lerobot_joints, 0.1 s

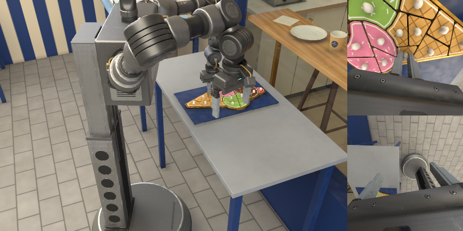R joints 157 45 -136 117 -80 41 -163, 410 -379 1285, 0 0 -100, -77 -64 0, 110. L joints 83 47 -115 125 -67 -21 -85, 372 302 885, 0 0 -100, -94 -35 0, 13. Torso joints 826. Base. Camera 317 -1295 1945, -7 79 -61, 100 7 -3
{"right_j1.pos": 157.3, "right_j2.pos": 45.2, "right_j3.pos": -136.1, "right_j4.pos": 116.8, "right_j5.pos": -79.8, "right_j6.pos": 41.3, "right_j7.pos": -163.0, "right_grip.pos": 100, "left_j1.pos": 82.8, "left_j2.pos": 46.5, "left_j3.pos": -115.4, "left_j4.pos": 124.5, "left_j5.pos": -66.6, "left_j6.pos": -21.0, "left_j7.pos": -84.9, "left_grip.pos": 11, "t1.pos": 825.9, "forward.pos": 0.0, "left.pos": 0.0, "turn_left.pos": 0.0}

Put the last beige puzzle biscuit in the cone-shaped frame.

{"right_j1.pos": 157.3, "right_j2.pos": 45.1, "right_j3.pos": -136.1, "right_j4.pos": 116.7, "right_j5.pos": -79.8, "right_j6.pos": 41.3, "right_j7.pos": -163.0, "right_grip.pos": 100, "left_j1.pos": 82.6, "left_j2.pos": 46.5, "left_j3.pos": -115.5, "left_j4.pos": 124.4, "left_j5.pos": -66.5, "left_j6.pos": -21.1, "left_j7.pos": -85.0, "left_grip.pos": 18, "t1.pos": 825.8, "forward.pos": 0.0, "left.pos": 0.0, "turn_left.pos": 0.0}
